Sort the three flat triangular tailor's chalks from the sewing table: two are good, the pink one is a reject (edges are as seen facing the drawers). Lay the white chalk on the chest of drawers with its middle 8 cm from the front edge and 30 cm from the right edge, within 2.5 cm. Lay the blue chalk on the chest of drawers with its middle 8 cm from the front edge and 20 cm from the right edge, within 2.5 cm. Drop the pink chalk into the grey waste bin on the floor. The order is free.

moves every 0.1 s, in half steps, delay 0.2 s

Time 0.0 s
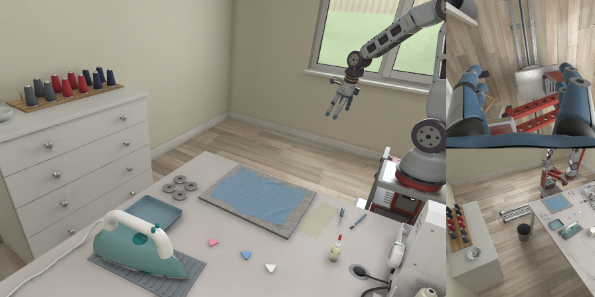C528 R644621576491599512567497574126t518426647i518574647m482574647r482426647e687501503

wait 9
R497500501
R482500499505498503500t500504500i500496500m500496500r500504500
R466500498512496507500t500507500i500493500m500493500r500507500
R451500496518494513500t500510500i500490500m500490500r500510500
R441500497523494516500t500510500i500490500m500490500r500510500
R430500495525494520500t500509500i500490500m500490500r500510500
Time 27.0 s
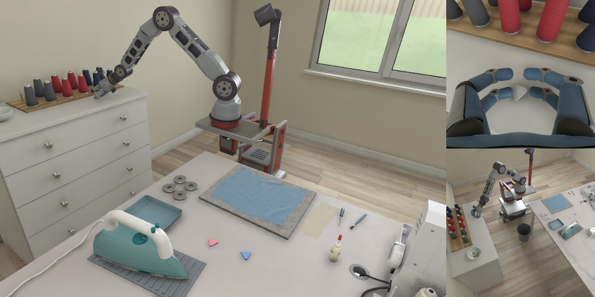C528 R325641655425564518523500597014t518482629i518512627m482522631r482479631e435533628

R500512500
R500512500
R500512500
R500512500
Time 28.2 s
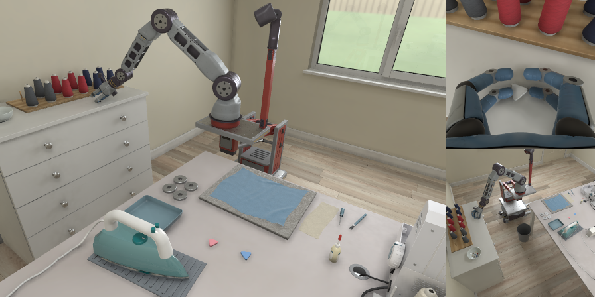C528 R325646655425564518523500597014t518482629i518512627m482521631r482479631e433535628

hold
Rt500499500i500501501m500493497r500507497
Rt500495501i500507502m500498498r500502498
Rt500491502i500514503m500505500r500495500
Rt500490502i500515502m500507500r500492500
Rm500508500r500492500
Rm500505500r500495500
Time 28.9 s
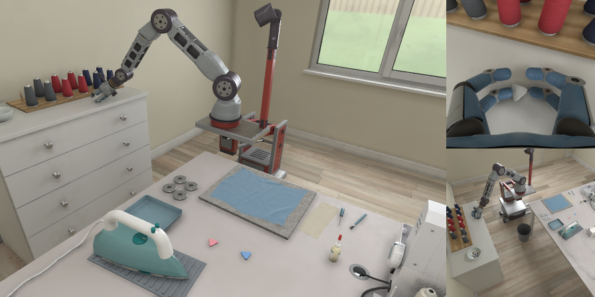C528 R325646655425564518523500597029t518476630i518521630m482523630r482477630e433535628

Rm500502500
hold
hold
hold
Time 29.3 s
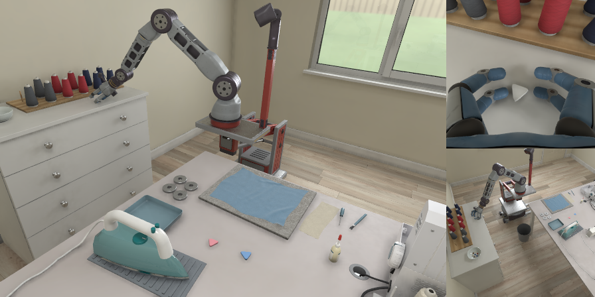C528 R325646655425564518523500597042t518471631i518529630m482529630r482471630e433535628

R500496500
R500490500
R500478500
R504464498
R508454498
R508450498
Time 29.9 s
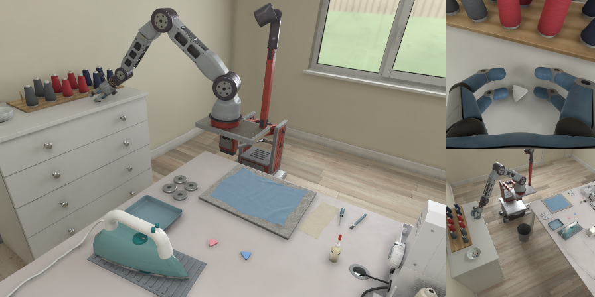C528 R325643655425564518523500597042t518471631i518529630m482529630r482471630e435533628

R507458500
hold
hold
R500500500
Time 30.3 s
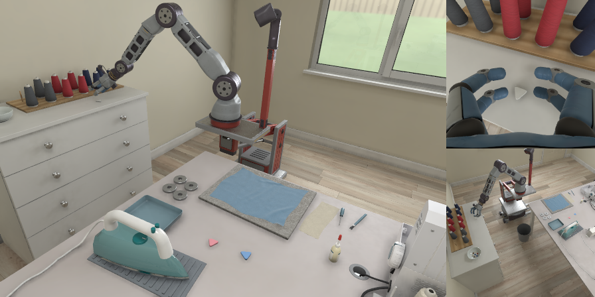C528 R326634654425564518523500597042t518471631i518529630m482529630r482471630e440528627

hold
hold
R503488483500498500500
R508474463500496500500
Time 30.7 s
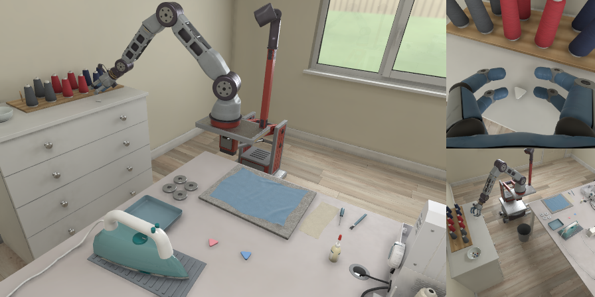C528 R327634654425564518523500597042t518471631i518529630m482529630r482471630e440528627

R517468440501492503500
R524474426501490503500
R530478408501486503500
R533482399499484502500
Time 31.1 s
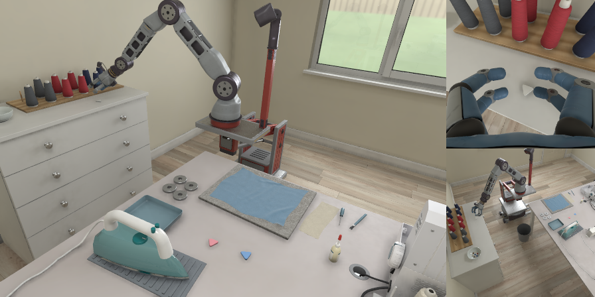C528 R329629645424563515519500598042t518471631i518529630m482529630r482471630e445523621

R538486395499484502500
R539490393500482504500
R542494392500482504500
R545496394498482503500
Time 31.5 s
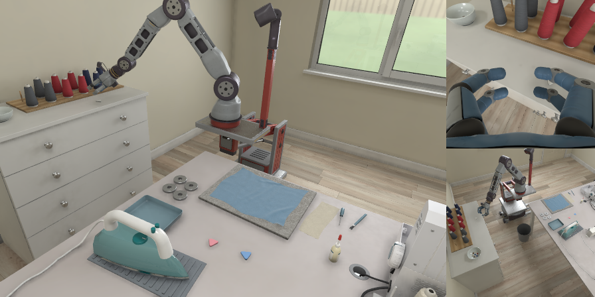C528 R336625624421561506508500600042t518471631i518529630m482529630r482471630e451517613

R547496395499482502500
R548496398501482503500
R551500397501480503500
R552500398498480503500
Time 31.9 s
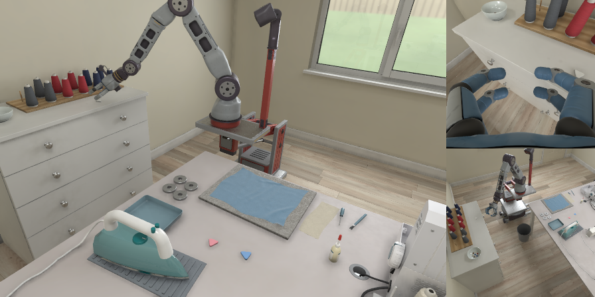C528 R346624601420559496495500600042t518471631i518529630m482529630r482471630e457513605

R553500401498480503500
R555500402499480502500
R557500402499478502500
R557500402499478502500
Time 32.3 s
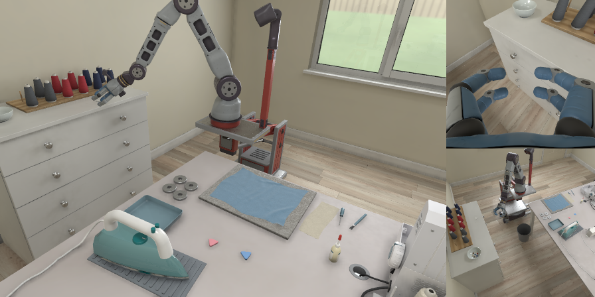C528 R357624580419557485481500598042t518471631i518529630m482529630r482471630e463511599

R557500402499478502500
R557502402499478502500
R560502405499478502500
R560502405499478502500
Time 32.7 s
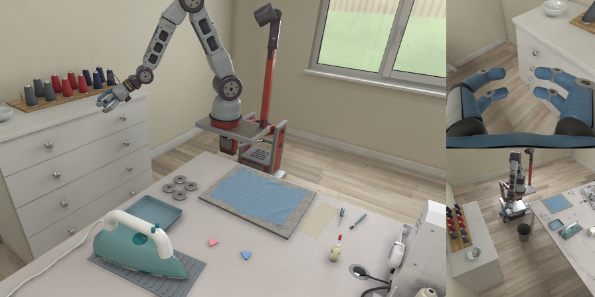C528 R370624558422556472467500594042t518471631i518529630m482529630r482471630e468509592

R563502405500476500500
R563502405498476499500
R562500406497476501500
R562502406497476501500
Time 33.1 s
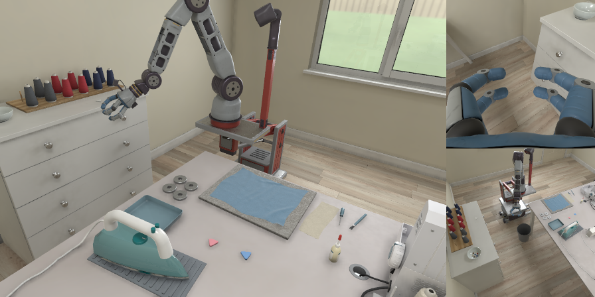C528 R383624538427555460452500588042t518471631i518529630m482529630r482471630e472509586

R562502406497474501500
R564502406497472501500
R566500407497472501500
R567500409496472500500
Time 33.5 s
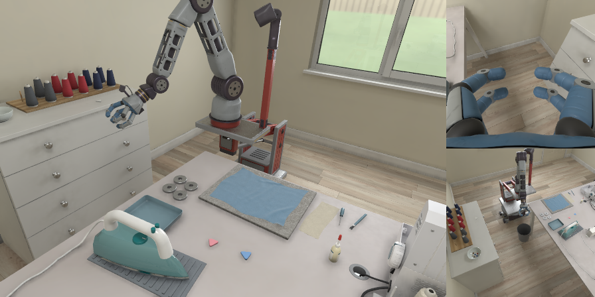C528 R396625517435554447437501578042t518471631i518529630m482529630r482471630e475509580

R567500412497472498500
R567502412497470498500
R572502413497470498500
R572504415495470497500
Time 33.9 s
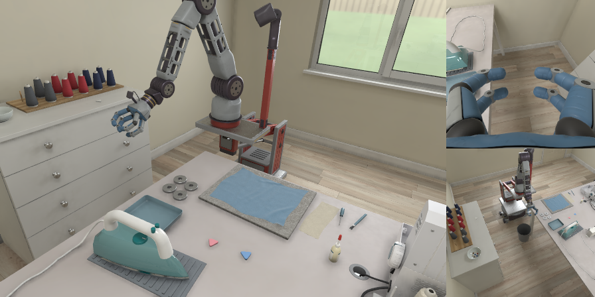C528 R411624498447553434423502564042t518471631i518529630m482529630r482471630e478510574

R576502417495470497500
R578506418497470498500
R578506421497470498500
R580508422498470496500
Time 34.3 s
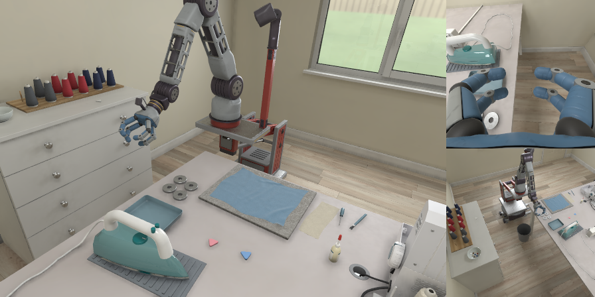C528 R427625480463552423411505546042t518471631i518529630m482529630r482471630e480512567

R581510425498470496500
R582510426499470497500
R584512427499470497500
R586514428499470497500
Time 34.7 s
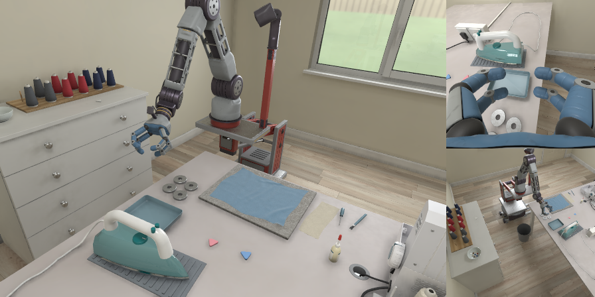C528 R444627463481551416404507526042t518471631i518529630m482529630r482471630e482516559

R586518431501470498500
R587518434503472499500
R589520435504472498500
R589522435503470499500
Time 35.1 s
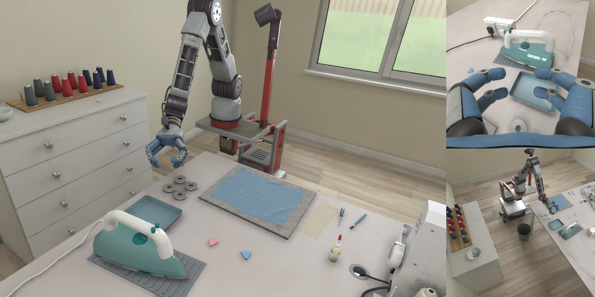C528 R463630448500552415400508505042t518471631i518529630m482529630r482471630e486520550

R589526435503470499500
R589530437503472502500
R588534439505474503500
R587536438505474503500
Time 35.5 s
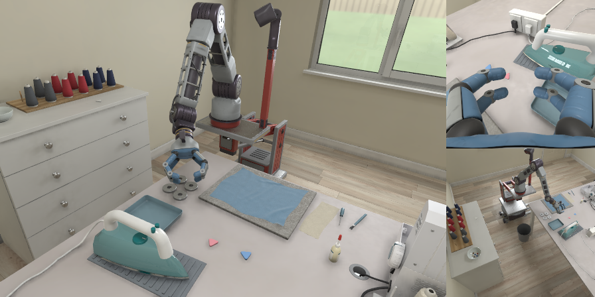C528 R483635434518554418402509485042t518471631i518529630m482529630r482471630e490527539

R585540437504474505500
R584544439503476507500
R581548439503478507500
R579554440503480507500
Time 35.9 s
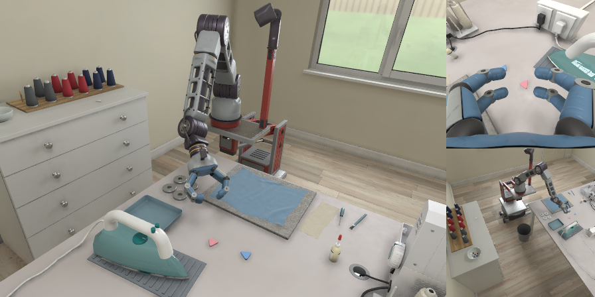C528 R501643420530558424406506467042t518471631i518529630m482529630r482471630e495538528

R572560443500482507500
R567562447500484507500
R555560456500488504500
R540554466501492503500
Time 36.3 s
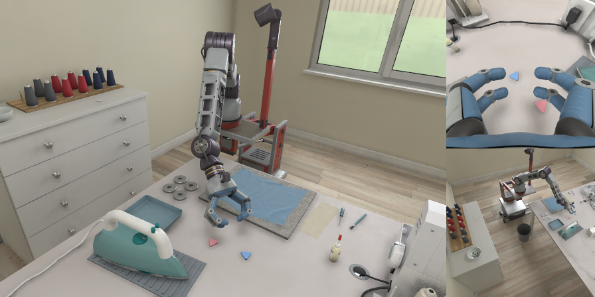C528 R518656408538561430411502453042t518471631i518529630m482529630r482471630e502552517

R526544476499494502500
R516532486
R507516492
R504506498500500500500
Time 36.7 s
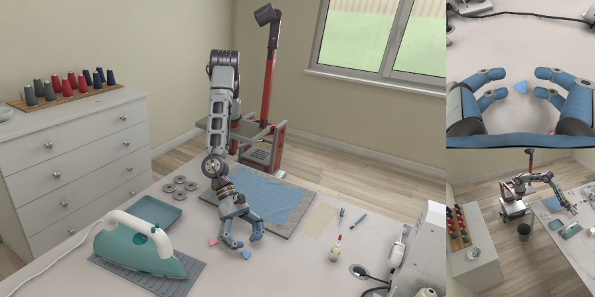C528 R526666401541562433415500448042t518471631i518529630m482529630r482471630e505562512

hold
hold
hold
R501502498
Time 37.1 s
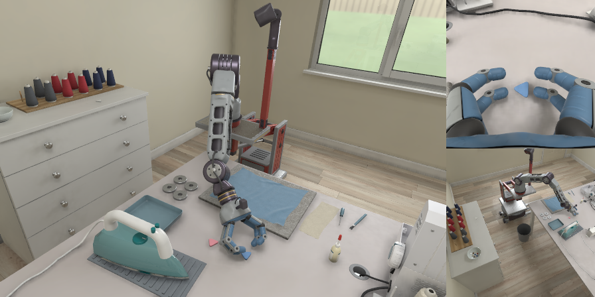C528 R527668401541562433415500448042t518471631i518529630m482529630r482471630e505563511

R502504497
R505506496
R505506496
R502508497
R502510497
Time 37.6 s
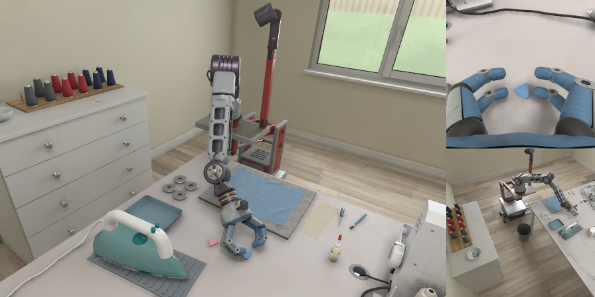C528 R527669400541562433415500448042t518471631i518529630m482529630r482471630e505564511

R501512498
R501512498
R502510497
R502510497
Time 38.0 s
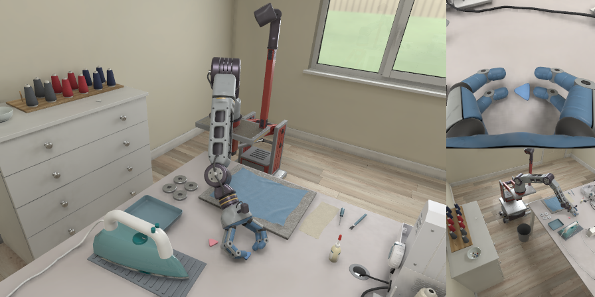C528 R528671400541562433415500448042t518471631i518529630m482529630r482471630e505566510

R499500502r500500501
hold
Rm500500501
hold
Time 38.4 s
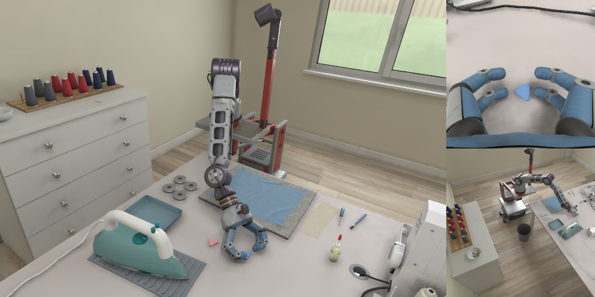C528 R528671400541562433415500448042t518471631i518529630m482529630r482471630e505566510

hold
R501500498
Rt500503500i500498500m500497500r500503500
R501500498500498500500t500507500i500494500m500494500r500506500
Rt500510500i500491500m500495500r500509500
Rt500503500i500495500m500495500r500505500
Rt500501500i500495500m500495500r500505500
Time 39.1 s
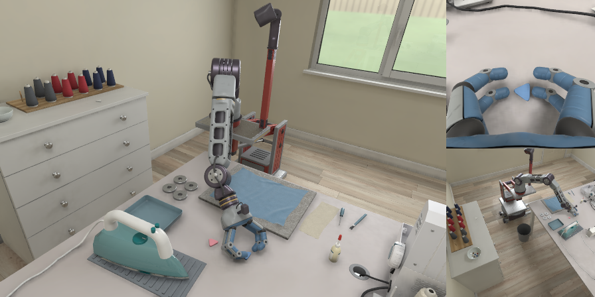C528 R528671399541562433415500447031t518477631i518524630m482525631r482476631e505567510

Rm500495500r500504500
Rt500502500m500499500r500501500
Rt500503500
Rt500500499i500498499m500496498r500504498
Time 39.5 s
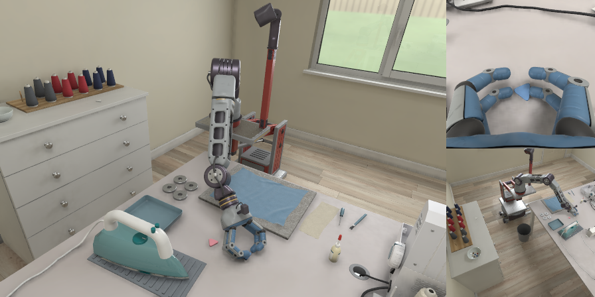C528 R528671399541562433415500447025t518478631i518519630m482522631r482479631e505567510

Rt500501498i500495498m500492497r500507497
Rt500502498i500493497m500491496r500509496
Ri500495498
hold
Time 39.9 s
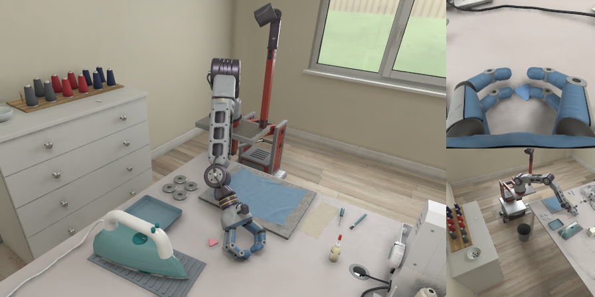C528 R528671399541562433415500447019t518480629i518515629m482521631r482479631e505567510

hold
R500498500t500499500i500501501m500493497r500507497
R500494500t500500499i500500501m500492497r500509496
R500484500t500500499i500499500
R500476500t500501500i500499499
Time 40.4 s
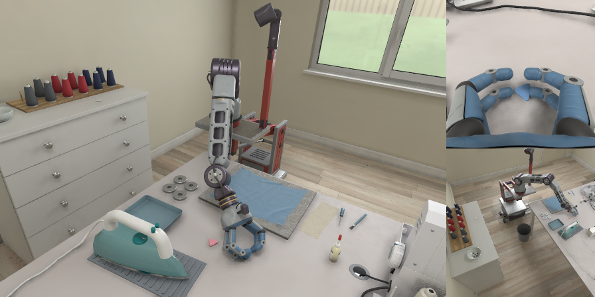C528 R528671399541562433415500447016t518481629i518513628m482521631r482479631e505566510

R500466500m500491496
R500460500
R500462500
R500478500
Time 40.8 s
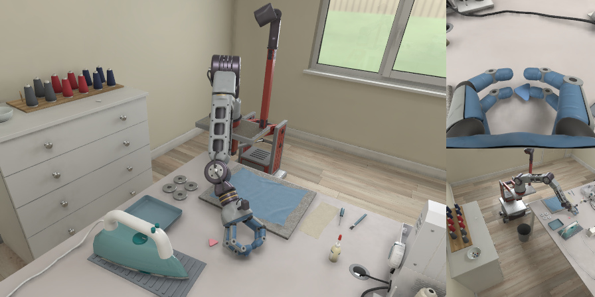C528 R528665399541562433415500447014t518482628i518512627m482521631r482479631e505562512

hold
hold
hold
hold
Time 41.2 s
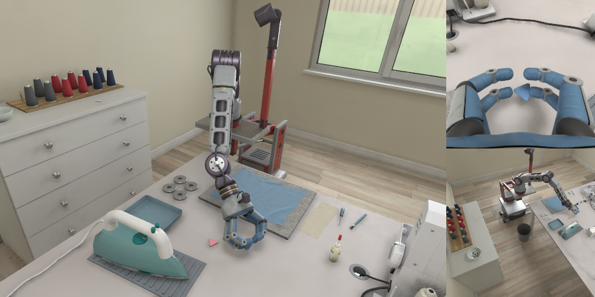C528 R528661399541562433415500447014t518482629i518512627m482521631r482479631e505560513

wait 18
R490484508500502500500
R478464517500504500500
R462448528499508497500
R449448537500510496500
R435444549500514493500
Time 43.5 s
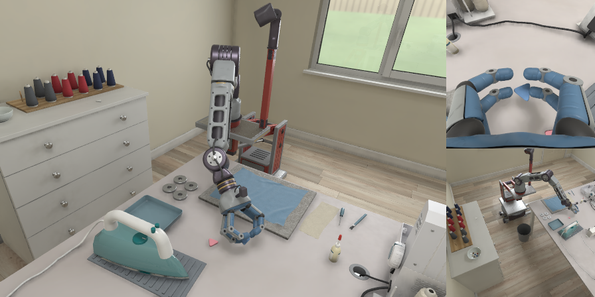C528 R523655403540561432413500450014t518482629i518512627m482521631r482479631e504553516

R426446556499516490500
R420450559498518492500
R417456560498520492500
R416458561498522492500
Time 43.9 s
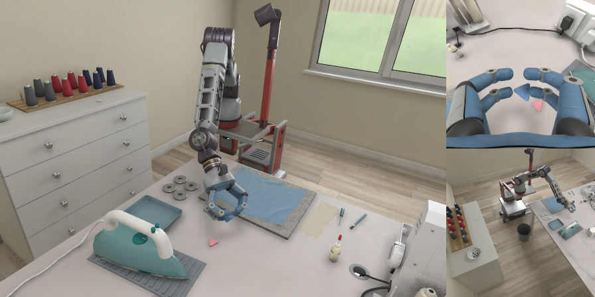C528 R508643414535559427408505460014t518482629i518512627m482521631r482479631e497540526

R413462562497524493500
R413466562496524495500
R413470562496526495500
R412472561495526497500
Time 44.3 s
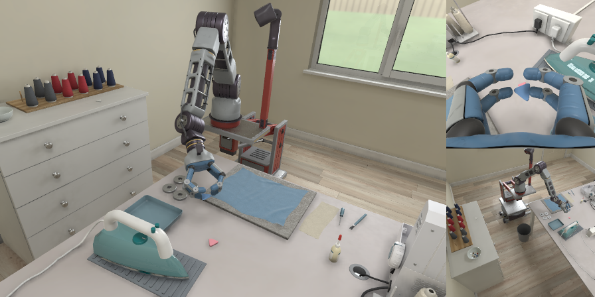C528 R490635427525555420403509476014t518482629i518512627m482521631r482479631e491529537

R412474561497526498500
R411478563497528501500
R412480564497528501500
R413482566497528501500
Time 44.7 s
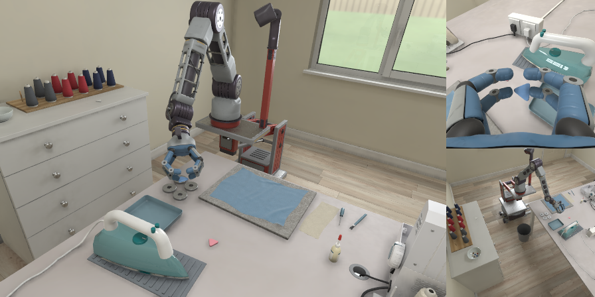C528 R470629440509552415401510495014t518482629i518512627m482521631r482479631e486522547

R413484566497528501500
R415486567499528502500
R415490570501528503500
R416488573500530504500
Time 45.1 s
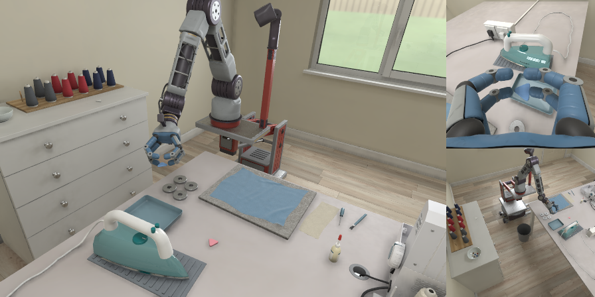C528 R451626455492551414402510515014t518482629i518512627m482521631r482479631e482517557

R418492574501530503500
R419492575501530503500
R421494576502528504500
R422494579502528504500
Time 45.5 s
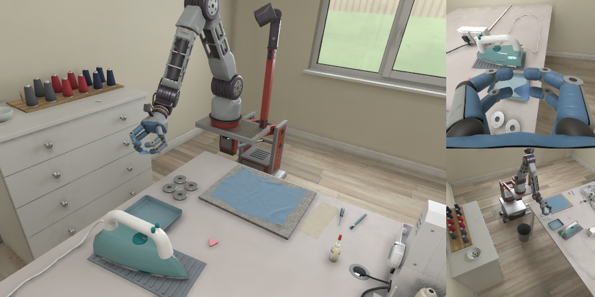C528 R433624471473550418407508535014t518482629i518512627m482521631r482479631e480513565

R423498580503530502500
R427498582503530502500
R430498584505528503500
R431498587505528503500
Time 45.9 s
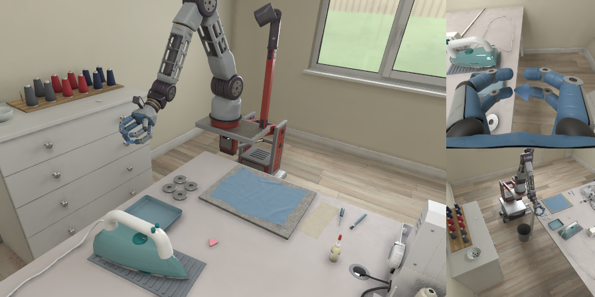C528 R417623488456551426416506554014t518482629i518512627m482521631r482479631e478511572

R433498588503528502500
R434500589503528502500
R438502591504528500500
R440500592504528500500
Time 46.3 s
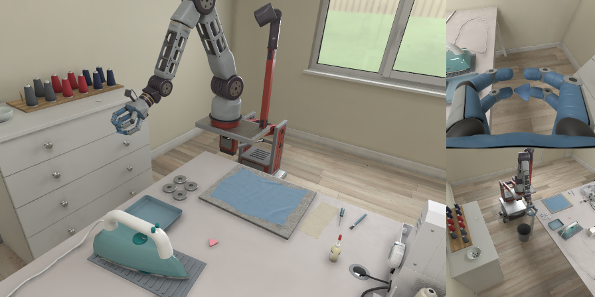C528 R402623507442552438428503569014t518482629i518512627m482521631r482479631e476509579

R440500595504528500500
R442502596504528500500
R444502597503526499500
R446500596503526499500
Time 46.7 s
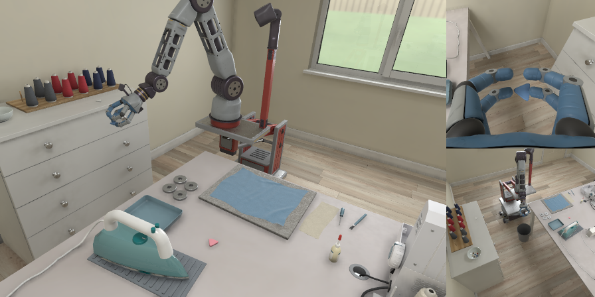C528 R389623527431554452443501582014t518482629i518512627m482521631r482479631e474509585

R448500597503526499500
R450500598502524501500
R449500600500524500500
R450500601500524500500
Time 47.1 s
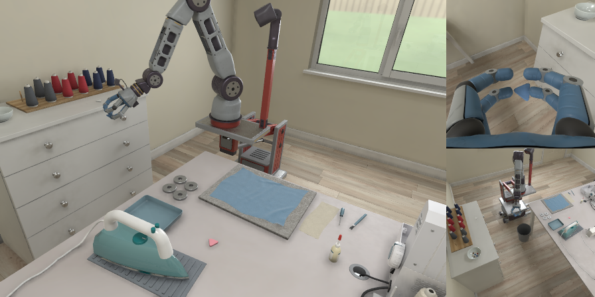C528 R378623548424555465459500591014t518482629i518512627m482521631r482479631e471508591

R450500601501522498500
R455500601503522499500
R455500601503524499500
R457502602500524500500
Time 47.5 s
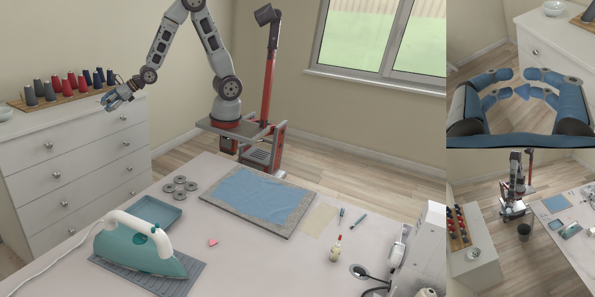C528 R368623570420556478474500596014t518482629i518512627m482521631r482479631e467509597

R458502603500522500500
R462502605501522498500
R463504606501522498500
R463502606501522498500
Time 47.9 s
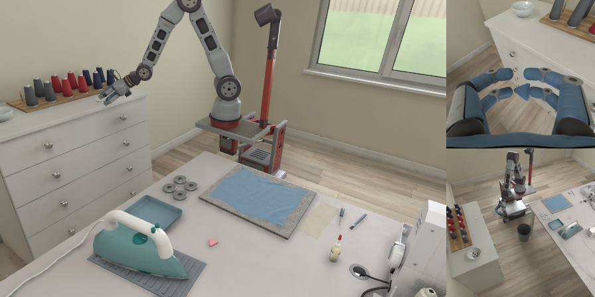C528 R359624593418556491490501599014t518482629i518512627m482521631r482479631e463510604

R466504606501520498500
R468504607501520498500
R470506608501520498500
R472508607501520498500
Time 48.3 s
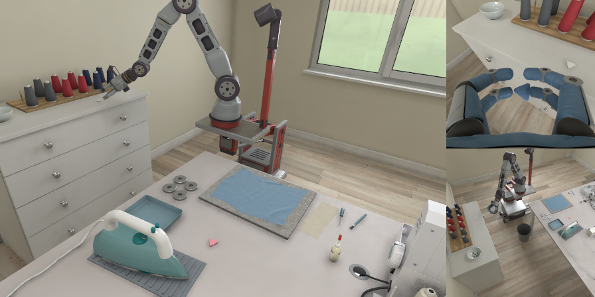C528 R351625616418557503504500600014t518482629i518512627m482521631r482479631e459512611

R474512608501520498500
R477512610499520497500
R480516610499520497500
R481520608501518498500
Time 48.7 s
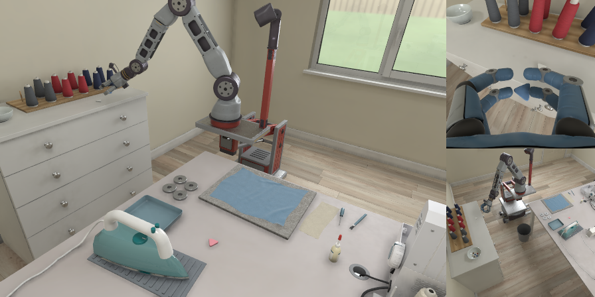C528 R346627639420559514518500598014t518482629i518512627m482521631r482479631e454516619

R482528606501516498500
R484534603501516498500
R485540594499516497500
R487542576500512500500
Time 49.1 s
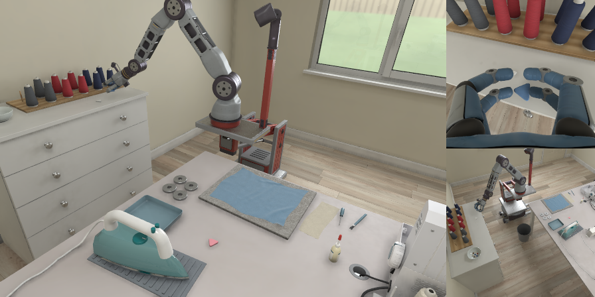C528 R342633662424560524530500595014t518482629i518512627m482521631r482479631e447522629

R490542559500510500500
R492538540
R494530525500504500500
R498518511
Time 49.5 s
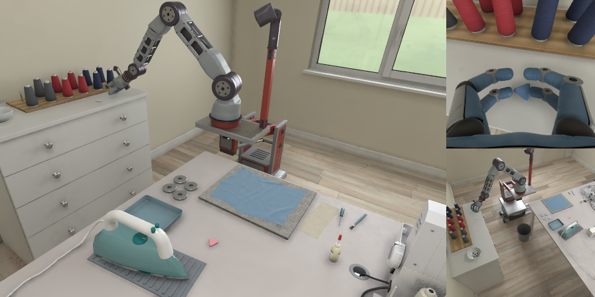C528 R340641675426561529537500593014t518482629i518512627m482521631r482479631e441529636

hold
R500500500
hold
hold
hold
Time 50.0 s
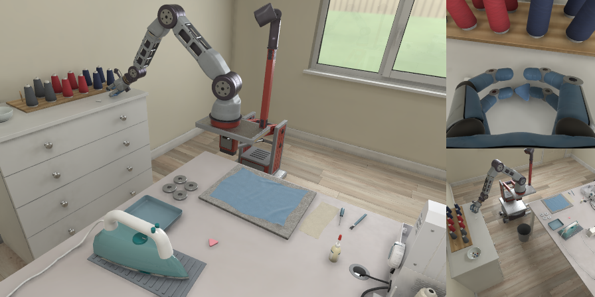C528 R339644676426561530537500593014t518482629i518512627m482521631r482479631e440531637

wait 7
R500502500
R498506499
R497510501
R500512500
R500512500
R500510500
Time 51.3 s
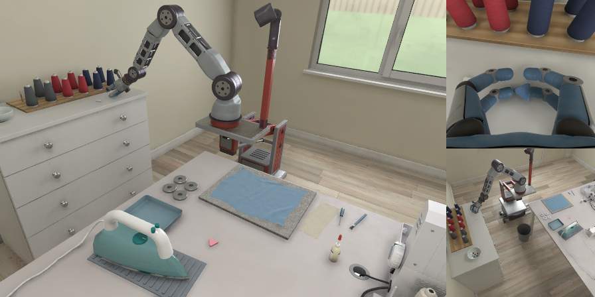C528 R339645676426561530537500593014t518482629i518512627m482521631r482479631e439532637

R500500500
hold
hold
hold
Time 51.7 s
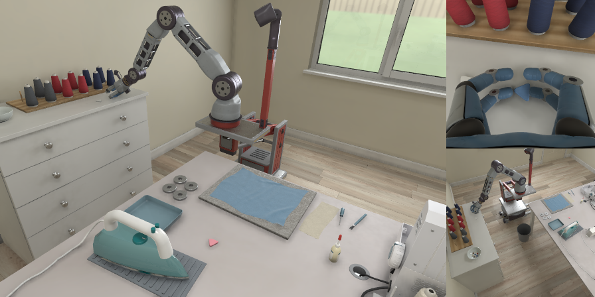C528 R339646676426561530537500593014t518482629i518512627m482521631r482478631e439532637

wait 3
Rt500498500i500502501m500493497r500507497
Rt500494501i500509502m500499499r500501498
Rt500490502i500515503m500506500r500495499
Rt500491502i500515502m500508500r500493499
Rm500508500r500492500
